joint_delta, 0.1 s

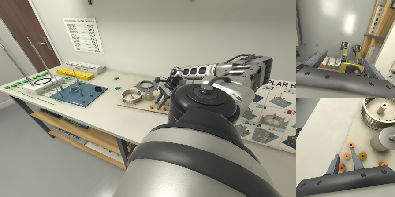R joints 88 121 -110 95 -61 61 -82, 216 -557 58, 35 32 -88, 68 -74 0, 36. L joints 156 40 -110 103 -37 104 -119, 299 165 442, 0 0 -100, 0 -100 0, 110. Torso joints 396. Base. Head -66 38. Camera 75 -79 482, 32 -72 -61, -91 -41 0

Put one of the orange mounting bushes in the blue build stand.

R510484454480511470476500 B500500500 E500500
